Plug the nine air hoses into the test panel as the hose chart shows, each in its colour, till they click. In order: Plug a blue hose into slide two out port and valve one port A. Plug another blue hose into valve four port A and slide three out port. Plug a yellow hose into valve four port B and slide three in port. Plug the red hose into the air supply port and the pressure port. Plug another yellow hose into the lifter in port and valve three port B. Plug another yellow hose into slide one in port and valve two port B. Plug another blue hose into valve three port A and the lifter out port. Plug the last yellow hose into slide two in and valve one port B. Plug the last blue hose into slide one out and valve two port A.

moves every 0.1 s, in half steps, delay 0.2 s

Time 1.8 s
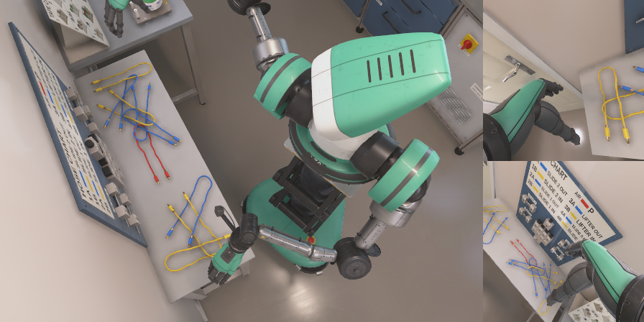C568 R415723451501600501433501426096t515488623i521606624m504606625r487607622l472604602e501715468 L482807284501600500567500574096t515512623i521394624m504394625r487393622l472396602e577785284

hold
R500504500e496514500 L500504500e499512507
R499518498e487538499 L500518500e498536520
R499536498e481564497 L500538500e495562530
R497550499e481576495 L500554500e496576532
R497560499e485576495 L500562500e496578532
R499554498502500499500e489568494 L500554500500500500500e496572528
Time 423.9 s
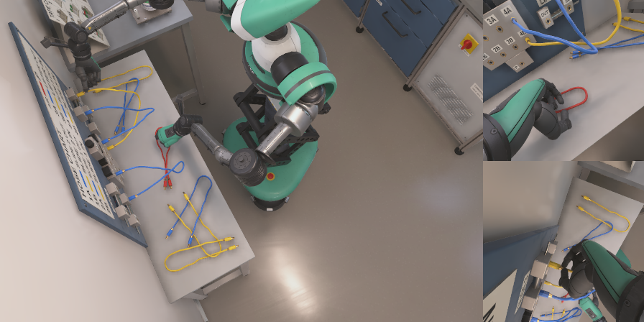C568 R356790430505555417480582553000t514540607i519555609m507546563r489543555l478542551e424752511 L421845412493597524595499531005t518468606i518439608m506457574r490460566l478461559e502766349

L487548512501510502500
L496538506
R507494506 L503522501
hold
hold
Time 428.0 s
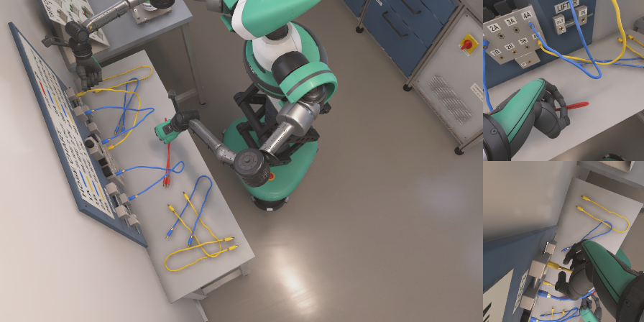C568 R357790431505555417480582553011t518528607i518565608m506544571r490540565l479539558e425752512 L423824413493588547585480550000t517462606i519447608m506455563r490457556l478458551e507759344

R528458562 L531382487540450492500e551466471
R552456569501500497500t500497500i500502500 L534378488538452493500e548460476
R577462561500506485500 L534376488537454496500
R591474543499512470500 L534378488534456499500
R591494512497518456500 L533382486532458500500
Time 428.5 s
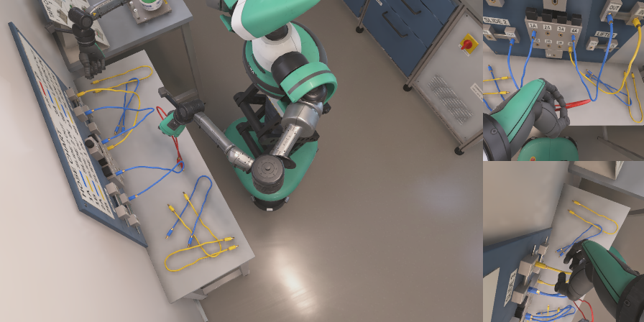C568 R364782443505555417481582554012t517528606i518566607m506544574r490540566l479539559e429750527 L429798411476571566560457567000t517462607i519447608m506455563r490457556l478458551e519751337

R585510486498522447500e504500509 L533382486529460501500
R580518474497522441500 L531384485527462502500
R577518472497522441500 L531384485525464503500
R579520472497524441500 L531386487523466503500
R579518472497524441500 L532390489521468504500e525460503
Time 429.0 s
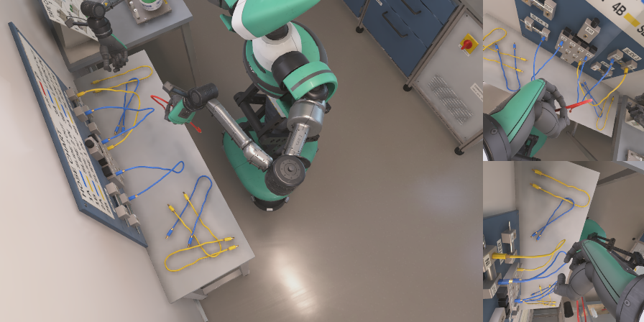C568 R385782443511550414524583551014t517526606i518567607m506544574r490540566l479539559e431751532 L436768407451553569536440571000t517462607i519447608m506455563r490457556l478458551e529743334

R577518472497524441500 L528406490519472503500e521462504
R577520472497524441500 L521426493514478503500
R577522472497524441500 L511458495509488501500
R577520472497524441500 Lt503480487i504518486m500499499r500499499
R577520472497524441500 Lt503485491i503515490m500499498l500499499
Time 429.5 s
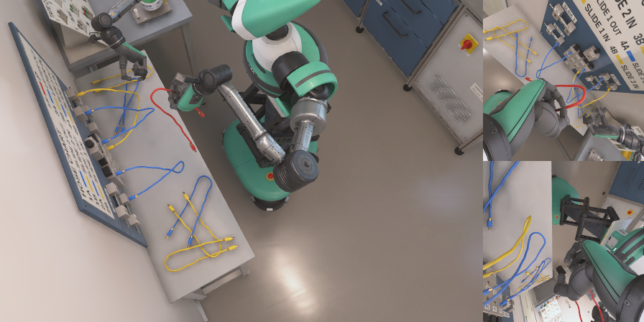C568 R407787435514541410574556537014t517526606i518567607m506544574r490540566l479539559e432756534 L442744404433541562521430568000t517462607i519448608m506455563r490457556l478458551e533736335

R577520472495524441500e513516521 Lt502488494i502511493
R574518474496524443500e516520524
R568518476497524445500e515520522 Lt502488493m500500501l500501500
R557516481497518456500 Li502512492
R540512486498512468500
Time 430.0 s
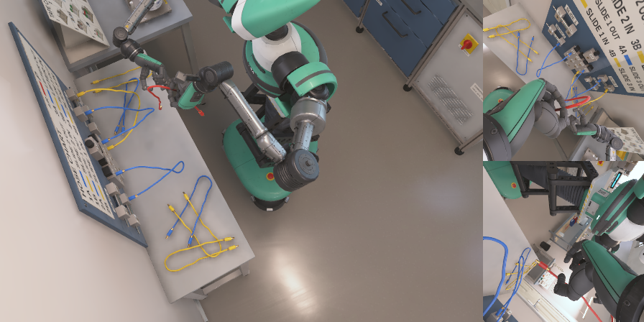C568 R423790429513533406596519520014t517526606i518567607m506544574r490540566l479539559e435762540 L442744404433540563521429568000t517462607i519447609m506454561r490456555l478457550e534735335

R520506492498506484500
R507502497499504492500 Lr500500501
Lm500501500l501500501
R502500499500500500500
hold
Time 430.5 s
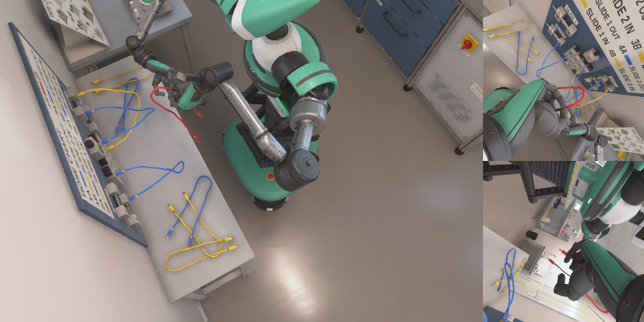C568 R430792427511530405599500511014t517526606i518567607m506544574r490540566l479539559e437763541 L442744404433540563520429568000t517463607i519447609m506454562r490457556l477458550e534735335

hold
hold
hold
hold
hold
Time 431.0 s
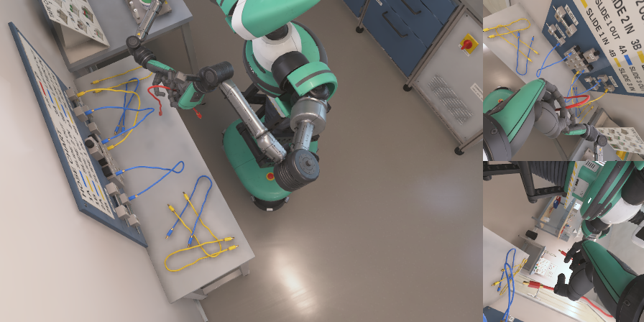C568 R430792427511530405599500511014t517526606i518567607m506544574r490540566l479539559e436763541 L442744404433540563521429568000t517463607i519447609m506455562r490456556l478458551e534735335

R500498500
hold
hold
hold
hold
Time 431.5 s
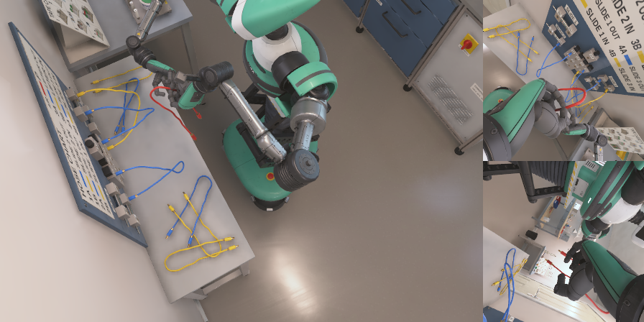C568 R430792427511530405599500511014t517526606i518567607m506544574r490540566l479539559e436763541 L442744404433540563521429568000t517463607i519447609m506455562r490456556l478458551e534735335

hold
hold
hold
hold
hold
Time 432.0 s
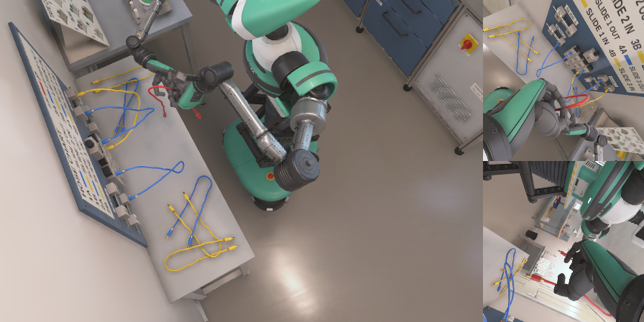C568 R430792427511530405599500511014t517526606i518567607m506544574r490540566l479539559e436763541 L442744404433540563521429568000t517463607i519447609m506455562r490456556l478458551e534735335

hold
hold
hold
hold
hold
